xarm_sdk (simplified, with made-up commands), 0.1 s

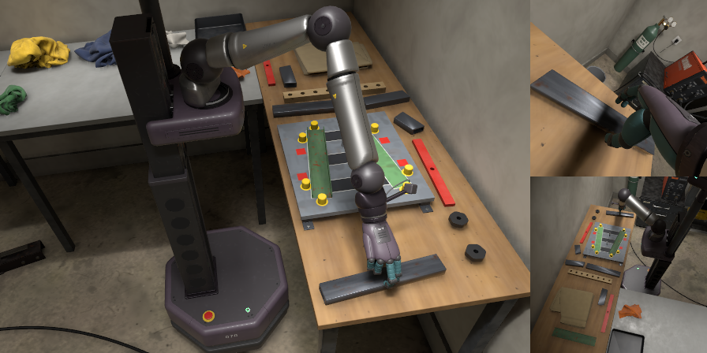R 429 -488 897, 0 0 -100, 9 -100 0, 65, tips 15 7 124, 24 87 126, 6 87 125, -10 40 66, -22 39 60. Base. Camera 104 -1042 1804, 7 71 -70, 99 -15 -6
arm.set_servo_cartesian([429.0, -488.1, 896.8, 179.8, 0.1, 5.4])
arm.set_gripper_position(575)
arm.move_thumb(14.9, 7.0, 124.3)
arm.move_index(23.8, 86.9, 125.7)
arm.move_middle(6.5, 86.9, 125.3)
arm.move_ring(-9.8, 40.5, 66.2)
arm.move_little(-21.5, 39.2, 59.5)
base.move(0.0, 0.0, 0.0)

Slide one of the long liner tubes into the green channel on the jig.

arm.set_servo_cartesian([430.2, -490.8, 892.9, 179.9, 0.1, 5.4])
arm.set_gripper_position(574)
arm.move_thumb(15.0, 7.6, 124.3)
arm.move_index(23.8, 87.1, 125.7)
arm.move_middle(6.5, 86.6, 125.5)
arm.move_ring(-9.8, 40.5, 65.4)
arm.move_little(-21.3, 39.3, 59.5)
